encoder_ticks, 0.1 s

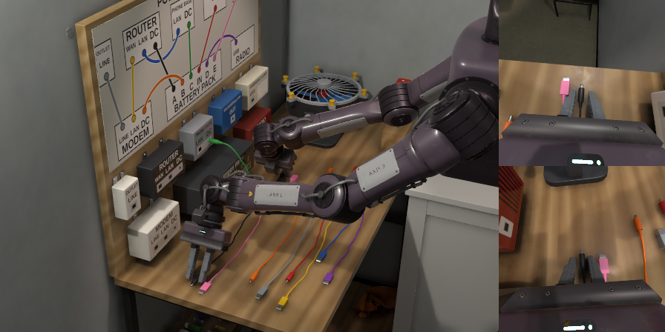R joints 45 6 -41 36 3 -86 112, 624 -269 16, 0 -57 -82, -100 0 0, 23. L joints 44 4 -42 35 11 -86 105, 623 261 16, 0 57 -82, 100 0 0, 23. Torso joints 810. Base. Camera -55 1396 1085, 37 -78 -50, -91 -42 -1
2559,2115,1576,2453,2078,1071,3321,23,2553,2098,1573,2450,2176,1071,3239,23,810,0,0,2048

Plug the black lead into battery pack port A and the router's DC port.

2562,2112,1576,2444,2077,1076,3321,0,2555,2095,1574,2442,2174,1075,3240,0,810,0,0,2048
